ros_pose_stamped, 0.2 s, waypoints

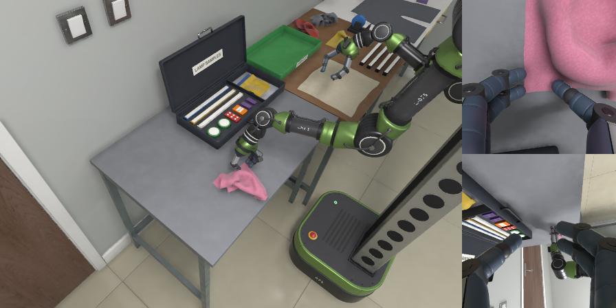R 441 -111 1023, 16 65 -74, -97 24 0, 41, tips 0 -29 146, 12 28 146, -12 28 147. L 492 377 817, 0 -2 -100, 32 95 -2, 30, tips 0 24 145, 12 -23 146, -12 -23 146. Base. Camera 115 1000 1761, 37 -52 -77, -77 -63 5
right_pose: {position: {x: 0.4411, y: -0.1107, z: 1.0229}, orientation: {x: -0.577, y: 0.734, z: 0.222, w: 0.282}}
right_gripper: {position: 0.0405}
right_thumb: {thumb_x: 0.0000, thumb_y: -0.0293, thumb_z: 0.1458}
right_index: {index_x: 0.0115, index_y: 0.0282, index_z: 0.1464}
right_middle: {middle_x: -0.0115, middle_y: 0.0284, middle_z: 0.1466}
left_pose: {position: {x: 0.4923, y: 0.3766, z: 0.8175}, orientation: {x: -0.163, y: -0.987, z: 0.009, w: 0.001}}
left_gripper: {position: 0.0295}
left_thumb: {thumb_x: 0.0000, thumb_y: 0.0236, thumb_z: 0.1452}
left_index: {index_x: 0.0115, index_y: -0.0231, index_z: 0.1464}
left_middle: {middle_x: -0.0115, middle_y: -0.0229, middle_z: 0.1464}
base: {forward: 0.0000, left: 0.0000, turn_left: 0.000}

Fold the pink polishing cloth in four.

right_pose: {position: {x: 0.4414, y: -0.1104, z: 1.0229}, orientation: {x: -0.577, y: 0.734, z: 0.222, w: 0.282}}
right_thumb: {thumb_x: 0.0000, thumb_y: -0.0293, thumb_z: 0.1455}
right_index: {index_x: 0.0115, index_y: 0.0280, index_z: 0.1466}
right_middle: {middle_x: -0.0115, middle_y: 0.0286, middle_z: 0.1465}
left_pose: {position: {x: 0.4922, y: 0.3762, z: 0.8147}, orientation: {x: -0.163, y: -0.987, z: 0.015, w: 0.003}}
left_gripper: {position: 0.0208}
left_thumb: {thumb_x: 0.0000, thumb_y: 0.0196, thumb_z: 0.1451}
left_index: {index_x: 0.0115, index_y: -0.0181, index_z: 0.1464}
left_middle: {middle_x: -0.0115, middle_y: -0.0180, middle_z: 0.1464}
